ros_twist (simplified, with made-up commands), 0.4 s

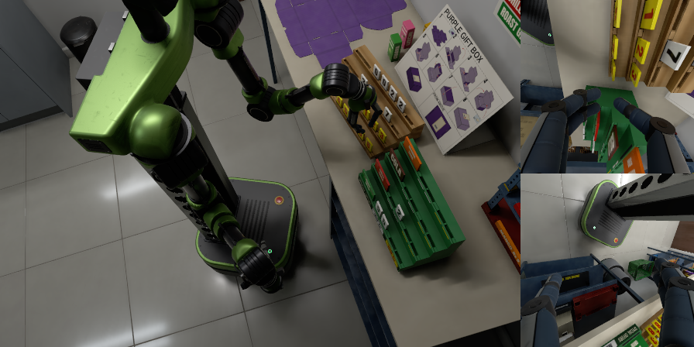R 279 -346 925, -17 47 -87, -52 71 48, 126, tips 0 -75 146, 12 74 147, -12 74 147. L 525 135 1022, 18 -22 -96, 86 51 5, 17, tips 0 18 145, 12 -17 146, -12 -17 146. Base. Camera 497 -622 2210, -22 41 -89, 97 19 -15

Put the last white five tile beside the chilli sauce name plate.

right_twist: {linear: {x: 0.000, y: 0.000, z: 0.000}, angular: {x: 0.00, y: 0.00, z: 0.00}}
right_gripper: {position: 0.126}
right_thumb: {thumb_x: 0.000, thumb_y: 0.000, thumb_z: 0.000}
right_index: {index_x: 0.000, index_y: 0.000, index_z: 0.000}
right_middle: {middle_x: 0.000, middle_y: 0.000, middle_z: 0.000}
left_twist: {linear: {x: 0.008, y: 0.239, z: -0.013}, angular: {x: 0.03, y: -0.03, z: 0.09}}
left_gripper: {position: 0.018}
left_thumb: {thumb_x: 0.000, thumb_y: 0.000, thumb_z: 0.000}
left_index: {index_x: 0.000, index_y: 0.000, index_z: 0.000}
left_middle: {middle_x: 0.000, middle_y: 0.000, middle_z: 0.000}
cmd_vel: {linear: {x: 0.000, y: 0.000}, angular: {z: 0.000}}
